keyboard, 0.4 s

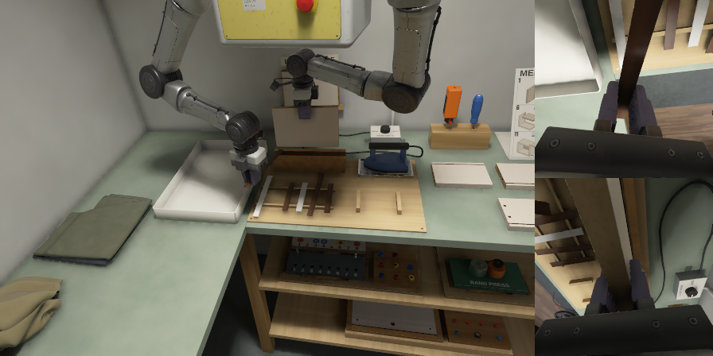R 57 560 1131, 0 100 1, 22 -1 98, 18. L -126 640 903, 0 100 0, 86 0 -51, 17. Base. Camera 778, -7 58 81, 99 13 0

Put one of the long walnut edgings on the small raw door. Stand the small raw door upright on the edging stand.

R> f14 s1 x18 L> x17
